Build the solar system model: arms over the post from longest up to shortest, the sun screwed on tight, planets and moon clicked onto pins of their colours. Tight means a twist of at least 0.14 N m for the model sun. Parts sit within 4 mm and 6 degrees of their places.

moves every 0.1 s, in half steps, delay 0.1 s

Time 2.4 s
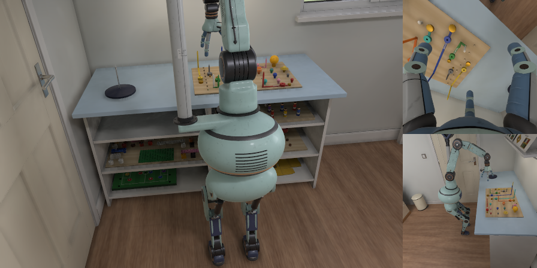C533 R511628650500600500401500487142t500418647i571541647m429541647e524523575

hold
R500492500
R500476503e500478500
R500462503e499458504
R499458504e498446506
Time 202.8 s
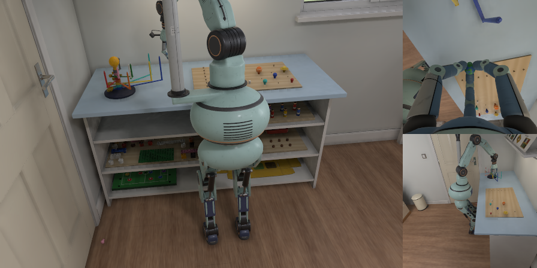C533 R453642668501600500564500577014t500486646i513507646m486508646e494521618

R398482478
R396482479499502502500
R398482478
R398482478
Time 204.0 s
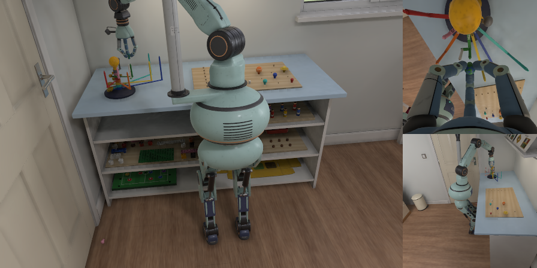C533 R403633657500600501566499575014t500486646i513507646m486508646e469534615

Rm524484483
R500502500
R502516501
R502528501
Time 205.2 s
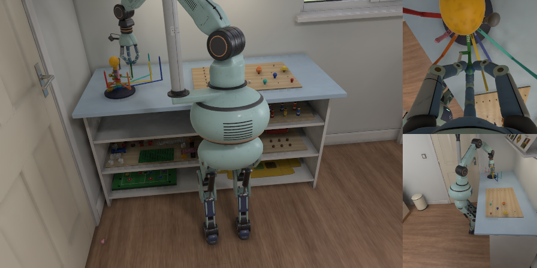C533 R404643657494600501566503575014t500486646i513507645m486508646e469535616

R503518500500500503500
R503520500
hold
R500516500
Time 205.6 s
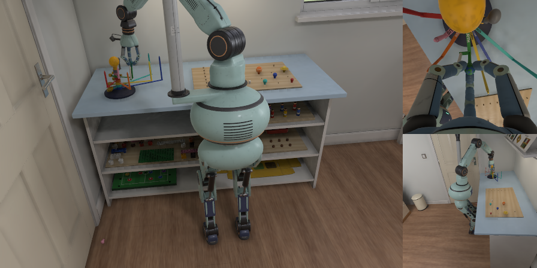C533 R404644657492600501566504575014t500486646i513507645m486508645e470534616

hold
hold
R498506499500500497500
R496496499499500494500
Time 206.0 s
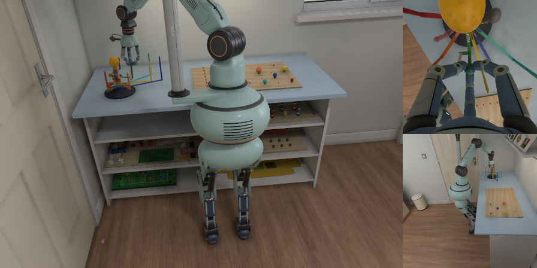C533 R404644657492600501566504575014t500486646i513507645m486508645e470534616

R492494501498500489500
R490492500498500486500
R492488501
R497488500
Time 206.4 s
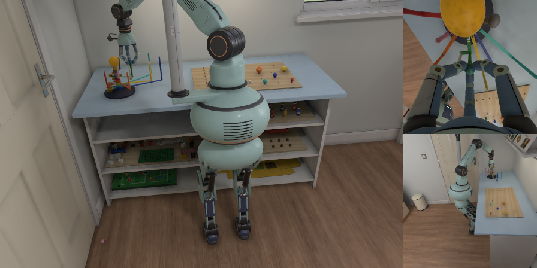C533 R403642657500600500566500575014t500485646i513507645m486508646e468536616

R500492500
hold
R503496500
R503496500
Rt499521488i477487485m523484483
R503500500
R503506500t499516491i482490489m518488488
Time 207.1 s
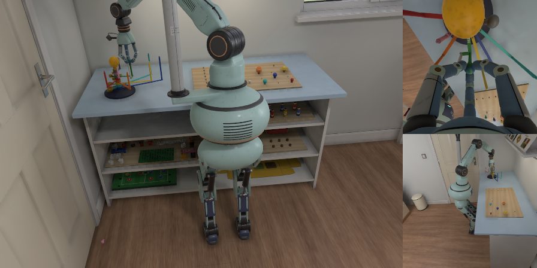C533 R402641658500600500566500575014t500485646i513507646m487507646e467537616

Rt500505498i494496497m506495497
Rt500499500i501500500m499500500
Rt500497500i503501500m498501500
Rt500495500i504502500m496502500
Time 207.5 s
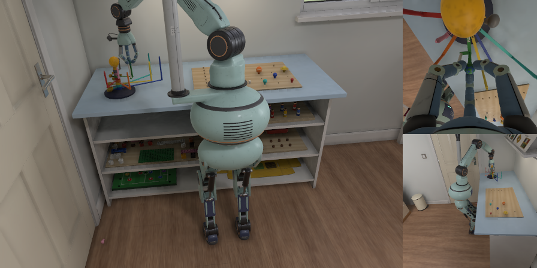C533 R403642657500600500566500575018t500483647i514508646m485508646e467537616

Rt500493500i506504500m495503500
Rt500495500i504503500
Ri503502501
R500498500
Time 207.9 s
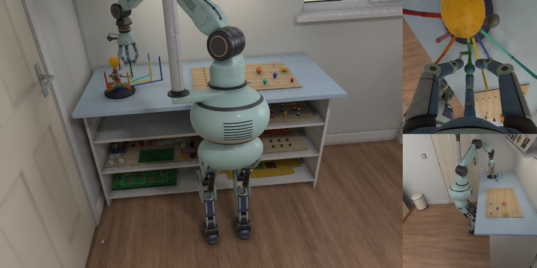C533 R403642657500600500566500575029t500477647i519510646m481511646e467537616

R500482500
R500466500t500501500i499500500
R510466500t500506498i492496497m507496497
R523476502500498500500t500503500i497499500m503499500
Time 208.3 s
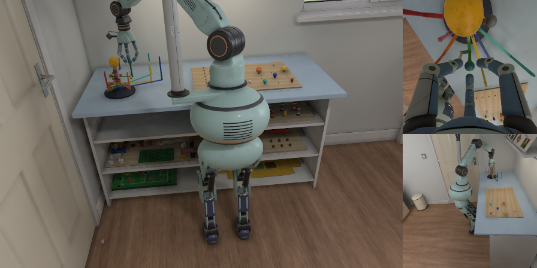C533 R403638657500600500566500575031t500477647i520511647m480511646e468535616

R549496504t500507498i490495496m509495497
R574510504500496500500t500499501i502501501m499501502
R601518504500492500500
R620522505501490498500
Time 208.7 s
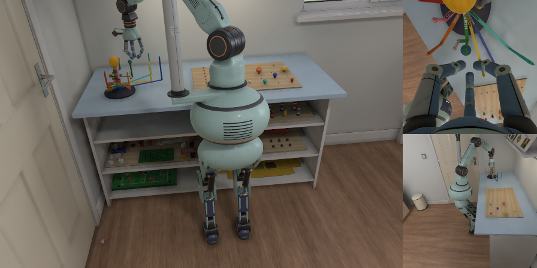C533 R413637658499600500565500576017t500483645i513508644m486508645e475530615

R627524506501490498500
R630526505498490499500
R626526507498488499500
R626524507500486497500
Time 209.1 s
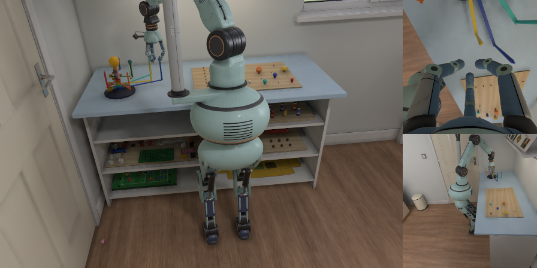C533 R440642659499600500558500581024t500480646i518510646m483510647e489522614

R629524507501486498500
R629524507501486498500
R627524506500486497500
R629526507500486497500
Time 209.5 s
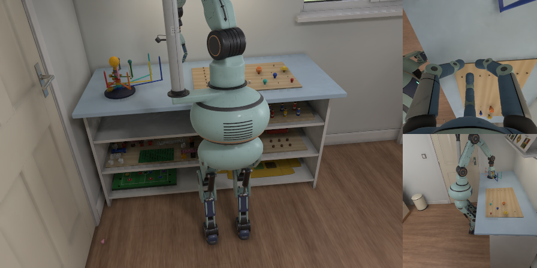C533 R468647661499600500550500587024t500480646i518510646m483510647e500517615

R629526507501486498500
R626524507500486500500
R627524508500486497500
R627526508500486497500
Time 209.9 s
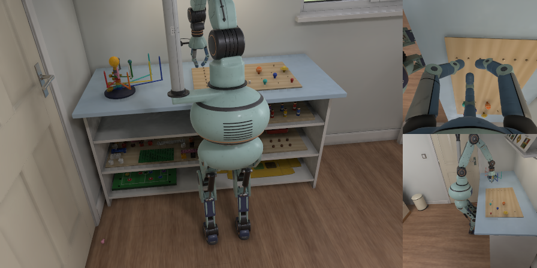C533 R496652662499600500540500592025t500480646i518510646m483510647e511516617

R627526508501486498500
R627524508501486498500
R627524508500488497500
R627526508500488497500
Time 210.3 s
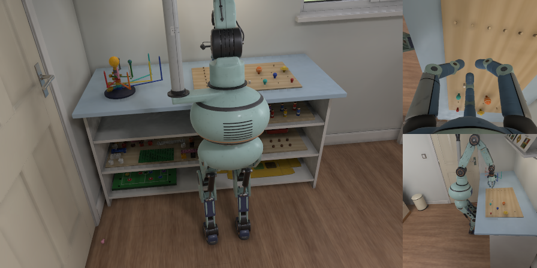C533 R524658664499600500530500595025t500480646i518510646m483510647e522518622

R625526509501490498500
R620524508501492498500
R599520507500494497500
R571518507500496497500
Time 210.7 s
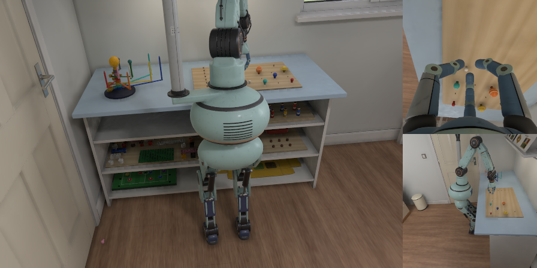C533 R551663665499600500523500597025t500480646i518510646m483510647e536523627

R541522505
R520522502
R506514502
hold
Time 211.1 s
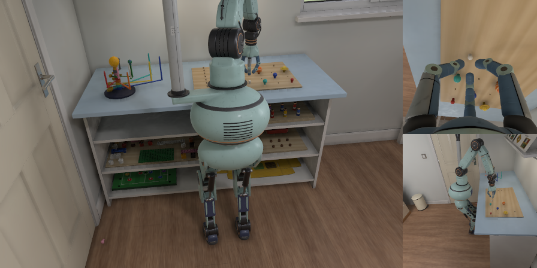C533 R561668666500600500521500598025t500480646i518510646m483510647e542527631

hold
R500500500
R500502500
R500514500
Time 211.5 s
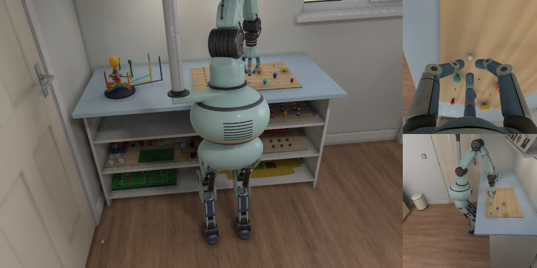C533 R561668666500600500521500598025t500480646i518510646m483510647e542528631

R499530502
R500544503
R500548503
R499540502
